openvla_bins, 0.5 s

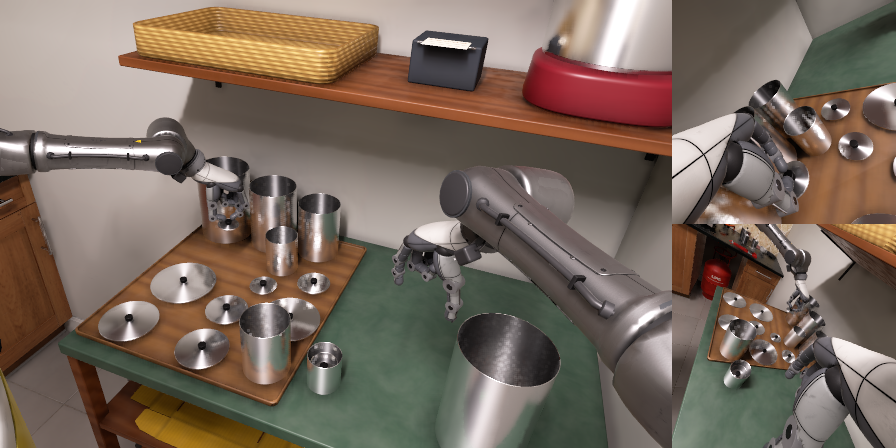R 129 105 713, -5 85 52, -60 -44 67, 57, tips 10 1 134, 16 102 135, 7 47 80, -11 43 71. L -255 -11 1127, -5 85 53, -91 17 -37, 0, tips 18 -40 123, 19 -64 124, 7 -48 70, -11 -46 62. Base. Camera 733, 5 -85 -52

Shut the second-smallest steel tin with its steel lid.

128 128 128 128 128 128 141 128 128 128 128 128 128 128 128 128 128 128 128 175 142 59 128 140 135 0 128 128 128 128 128 128 128 127 127 128 128 127 128 128 128
